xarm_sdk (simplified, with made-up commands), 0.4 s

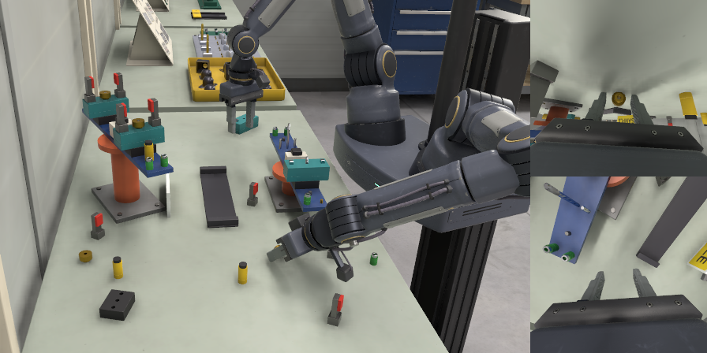R 393 -278 972, 0 0 -100, 94 33 0, 52. L 473 154 870, 18 -69 -70, 97 26 0, 44. Base. Camera 938 1017 1536, -39 -80 -45, -91 41 4
right.set_servo_cartesian([392.8, -278.3, 971.7, -179.8, -0.1, 109.1])
right.set_gripper_position(400)
left.set_servo_cartesian([473.1, 153.6, 869.7, -179.9, 45.5, 105.1])
left.set_gripper_position(340)
base.move(0.0, 0.0, 0.0)

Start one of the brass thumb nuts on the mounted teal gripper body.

right.set_servo_cartesian([392.6, -277.8, 971.8, -179.8, -0.1, 109.1])
left.set_servo_cartesian([468.8, 164.6, 889.3, -179.7, 36.2, 105.0])
base.move(-0.1, 0.0, 0.0)
